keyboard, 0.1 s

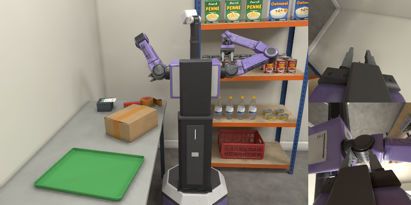R 505 402 1879, -14 73 -67, 98 -1 -21, 51. L -56 621 2307, -49 53 69, -30 -85 44, 37. Base. Camera 777, -2 35 94, 100 4 0

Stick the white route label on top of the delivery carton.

B -12 0 3.3
